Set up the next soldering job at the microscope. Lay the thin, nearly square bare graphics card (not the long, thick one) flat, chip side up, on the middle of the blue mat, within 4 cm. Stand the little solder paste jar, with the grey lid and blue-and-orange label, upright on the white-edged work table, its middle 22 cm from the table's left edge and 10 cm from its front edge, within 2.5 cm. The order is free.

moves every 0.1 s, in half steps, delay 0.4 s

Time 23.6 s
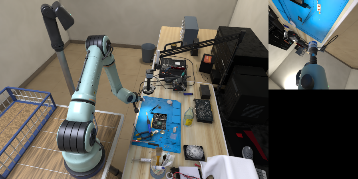C541 R511717475554565554426567493000e456598439

R523496606497482503500
R524494603491478506500
R527490590484476510500
R529490571476476510500
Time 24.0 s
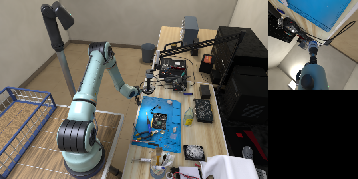C541 R516718501554553565430571500000e458610443

R535490543471478509500
R536492520469480509500
R539492499467484510500
R537498481465488510500
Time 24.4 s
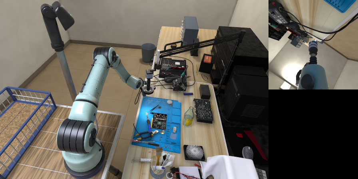C541 R521718521542560568427567486000e462615444

R534506469465492510500
R531512464464494513500
R526518461464496513500
R518522463466498512500
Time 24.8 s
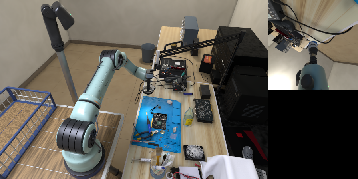C541 R529717526528577557427556461000e470618443

R510524471469498509500
R504526481473498506500
R502522489481500505500
R499514494488500503500
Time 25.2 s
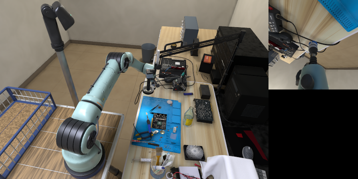C541 R535719519518592535425536444000e477621442

R497504497494500501500
hold
hold
hold
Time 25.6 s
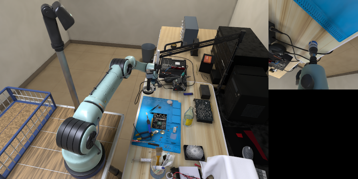C541 R537725514513598516424520438000e480631442

hold
hold
R498500500
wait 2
R500498500
hold
